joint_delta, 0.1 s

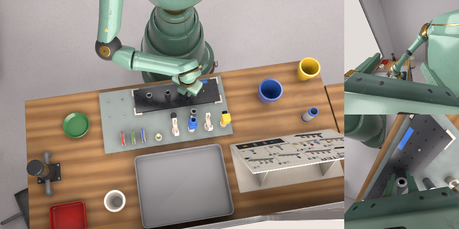R joints 33 35 -52 98 79 -109 147, 404 -209 57, 0 0 -100, 92 40 0, 24. L joints 51 41 -25 109 -69 86 -97, 381 103 523, -26 -96 -7, -87 26 -42, 110. Torso joints 413. Base. Camera 794 -536 1367, -25 17 -96, 54 84 1

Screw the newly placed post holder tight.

R500499501498499500509514 B500500500
